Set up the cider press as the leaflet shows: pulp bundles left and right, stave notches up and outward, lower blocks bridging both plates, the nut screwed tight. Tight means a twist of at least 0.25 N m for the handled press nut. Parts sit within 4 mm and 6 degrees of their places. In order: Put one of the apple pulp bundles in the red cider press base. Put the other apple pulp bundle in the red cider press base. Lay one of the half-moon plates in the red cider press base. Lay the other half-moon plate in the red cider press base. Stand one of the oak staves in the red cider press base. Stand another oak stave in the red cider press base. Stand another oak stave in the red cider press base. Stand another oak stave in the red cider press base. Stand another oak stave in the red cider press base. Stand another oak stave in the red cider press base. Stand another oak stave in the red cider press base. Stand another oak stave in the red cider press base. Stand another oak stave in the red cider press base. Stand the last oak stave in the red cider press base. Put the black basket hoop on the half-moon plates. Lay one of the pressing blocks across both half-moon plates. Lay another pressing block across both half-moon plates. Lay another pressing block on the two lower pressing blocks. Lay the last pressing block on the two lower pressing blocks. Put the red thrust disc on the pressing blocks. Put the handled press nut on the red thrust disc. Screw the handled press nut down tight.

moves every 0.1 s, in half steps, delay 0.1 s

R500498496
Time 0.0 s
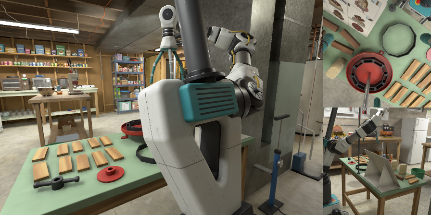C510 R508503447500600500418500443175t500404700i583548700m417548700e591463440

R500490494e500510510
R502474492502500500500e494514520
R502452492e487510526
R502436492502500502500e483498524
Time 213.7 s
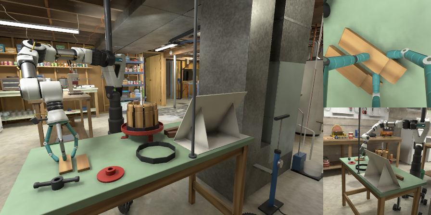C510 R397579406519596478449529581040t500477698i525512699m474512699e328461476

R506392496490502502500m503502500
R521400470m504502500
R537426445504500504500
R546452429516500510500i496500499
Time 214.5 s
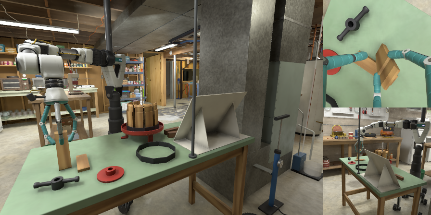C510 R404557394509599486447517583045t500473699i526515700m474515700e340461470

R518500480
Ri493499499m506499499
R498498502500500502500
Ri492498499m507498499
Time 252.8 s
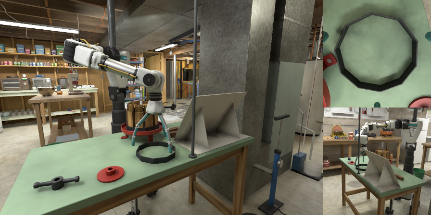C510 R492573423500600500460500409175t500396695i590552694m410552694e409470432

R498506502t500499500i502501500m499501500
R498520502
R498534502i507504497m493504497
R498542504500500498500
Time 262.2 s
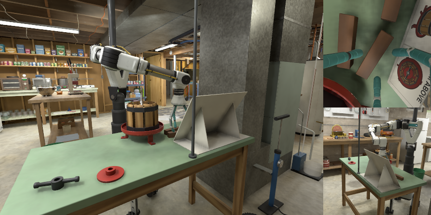C510 R523573477499600505529506404064t500463700i534520700m466520700e443475445

Rt500503499i496497499m505497499
R498500504t500498500i501500500m499500500
R498508504
R496520504500502500500t500498501i501501501
R496534504
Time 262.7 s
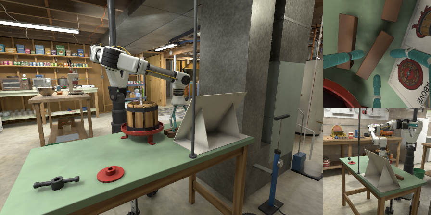C510 R523573477499600505529505404058t500464699i531517699m469517699e443475445

R496540504500502502500
R498534502
R498524502
hold
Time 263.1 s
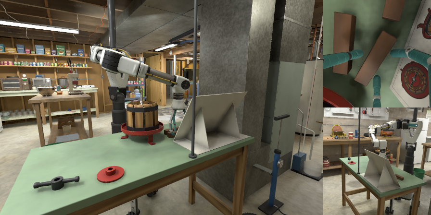C510 R522579478498600506528506404059t500463700i531518700m469518699e444478446

Rt500506500i495497500m504498501
Rt500512500i490494500m509495501
Rt500512500i489494500m510494500
Rt500506500i495497500m506497500
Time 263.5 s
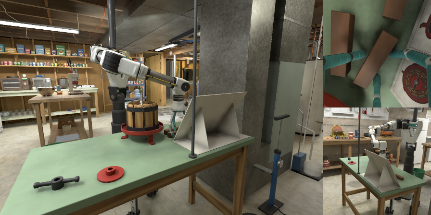C510 R522581478498600506528506404049t500470700i527515700m473516700e444479446

Rt500504498i495497498m505497498
Rt500509497i490493496m511493496
Rt500514495i485490494m516490494
Rm513491495
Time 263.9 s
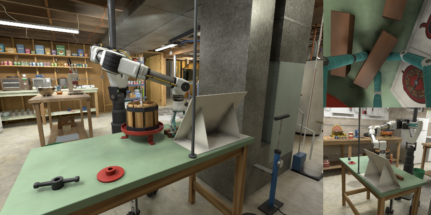C510 R522581478498600506528506404036t500474699i519513699m481513699e444479446

R500490502t500516496i489490496m511490496
R500478504i493490498m506490498
R500454508i496490498m504490498
R496424516
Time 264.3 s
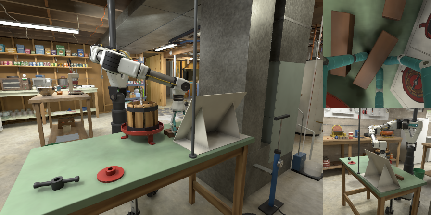C510 R522580478498600505528506404026t500474699i511512697m489512697e444479446

R491394530
R485374548i496489497m503489497
R474368567500502500500
R464370581e494440490
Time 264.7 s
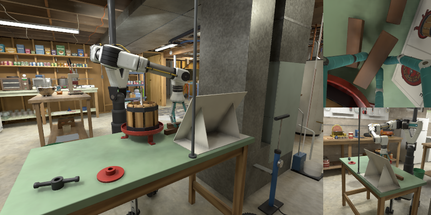C510 R521566481498600505528506404026t500474699i511512697m489512697e442472444

R450378587500500500500i494491497m506491497
R438382589500496502500
R422390584500492502500
R410394576500488502500
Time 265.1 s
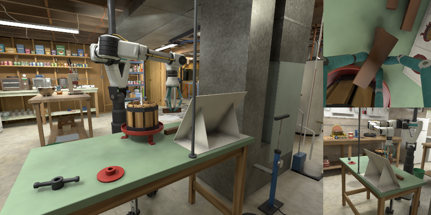C510 R514545495499600505528505404026t500474699i511512697m489512696e441463442

R395402560500486502500
R381408539500484502500
R372420513502482502500
R368434483502482502500
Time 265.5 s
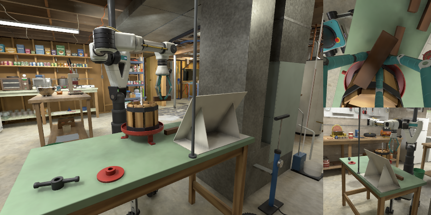C510 R498529505499600505534505406026t500474699i511512697m489512696e436456439

R371456453502482502500e363484459
R382478425500482502500
R402502408500482502500
R430526400500484502500
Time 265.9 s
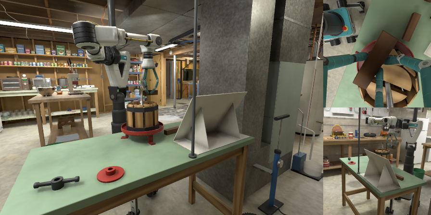C510 R477520499499600505544505410026t500474699i511512697m489512696e416452433

R460538411500488502500
R484540434500492502500
R497530462
R502516484
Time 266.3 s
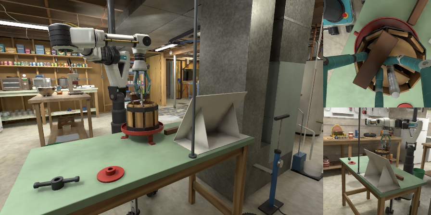C510 R467525484498600506551506414026t500474699i511512697m489512696e396456430

R502504496498498500500
hold
hold
hold
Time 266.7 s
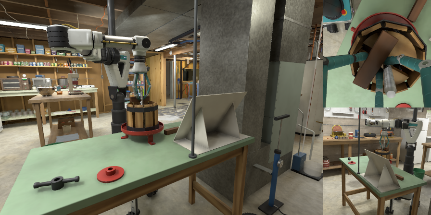C510 R468528481497600505552506415026t500474699i511512697m489512696e395457430

R502508502498500500500
R502520502496500498500
R502528502
R500526502
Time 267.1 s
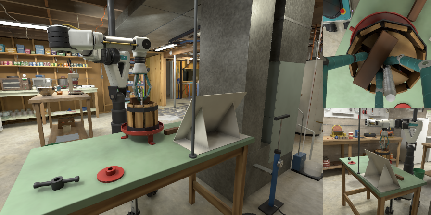C510 R468530481498600504552505415026t500474699i511512697m489512696e396457430

R498516502
hold
R500500502
hold
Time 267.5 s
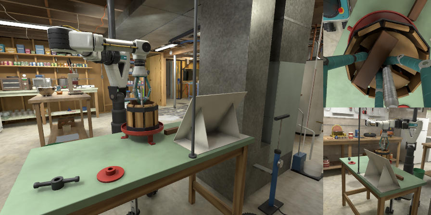C510 R468533481498600503552504415026t500474699i511512697m489512696e396458430

Ri495489497
hold
Rt500508498i497495499m503495499
Rt500501500i500501500m500500501
Rt500499500i501501500m499500500
Rt500499500i502500500m499501500
Rt500498500i502500500m498501500
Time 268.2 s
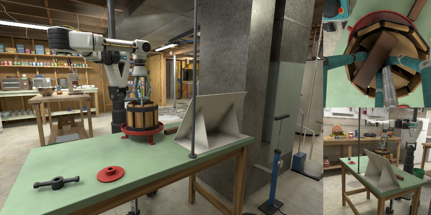C510 R468533481498600503552504415029t500472699i511513697m488513697e396458430

Rt500498500i503501500m497501500
Rt500492500i513504501m487505501
Rt500494500i514504502m487504502
Rt500498500i511502502m489502502
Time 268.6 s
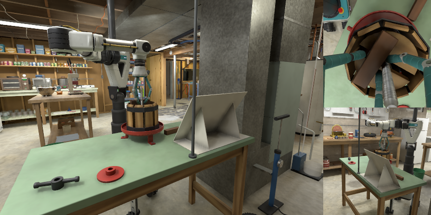C510 R468533481498600503552504415044t500466699i520516698m480516698e396458430

Ri505500501m495500501
R498492504i503500500m497500500
R498480504i502500500
R498458506500502500500m499500500
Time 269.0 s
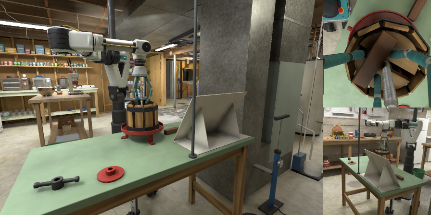C510 R468532481498600503552504415053t500466699i528517699m472517699e396458430

R500434510500508502500
R503420526498526502500t500497500i503502500m497501500
R513418550496554504500e548468501
R532438575494584504500t500498500e586466506
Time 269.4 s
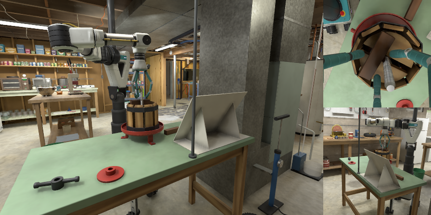C510 R468522483498600503545504411057t500465699i530518699m470517699e397456430

R556468591494610506500
R580504592492624506500
R596536582490634506500e643492533
R605558564488636504500
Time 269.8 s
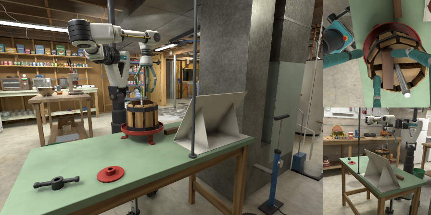C510 R478518496496600501486500401060t500464699i531518699m469518699e416451433

R607574547488638502500
R603586530488636500500
R598596516486636498500
R590602504486636498500e565540534
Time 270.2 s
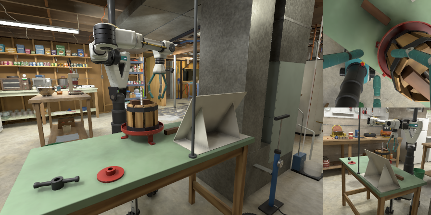C510 R495530504493600498420493440060t500464699i531518699m469518699e438453440

R582608494484636496500
R572612486484636496500
R560618481482634494500
R547618479484630494500
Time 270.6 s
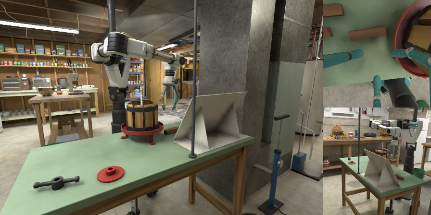C510 R509549502491599495401491514060t500464699i531518699m469518699e449460447

R533616479484620494500
R520602480486598494500
R512578484490568494500
R504550492494540496500
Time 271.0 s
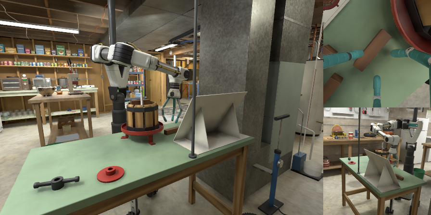C510 R515568498489599493431497572060t500464699i531518699m469518699e454470451

hold
R500508500498508498500
hold
hold
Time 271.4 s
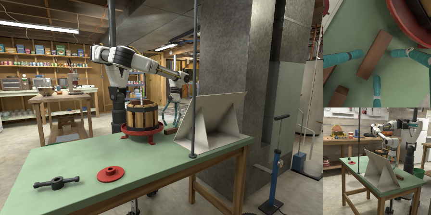C510 R515573497490599493441500580060t500464699i531518699m469518699e454474452

hold
R498504502
R498514502
R496528500
R496538500e504514506
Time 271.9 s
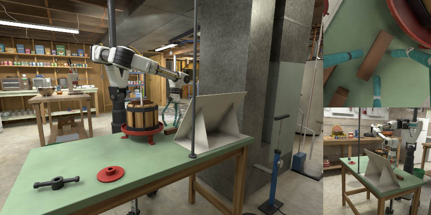C510 R515574497490599493441500581060t500464699i531518699m469518699e454474452

R496538500
R496530500500498500500
hold
R498506502t500503500i498499500m502499500
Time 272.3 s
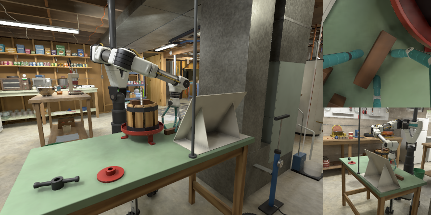C510 R515580496490599492440500580060t500464699i531518699m469518699e455476453

Rt500508500i494496500m507496500
Rt500512500i490494500m510494500
Rt500512500i490494500m510494500
Rt500505500i492495500m504498500
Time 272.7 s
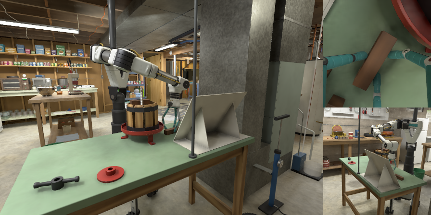C510 R515581496490599492440500580042t500473700i524514699m476514699e455477453

Rt500503499i498498499m503498499
Rt500509497i494494497m508493497
Rt500515495i488490495m514490495
R500496502m513490495
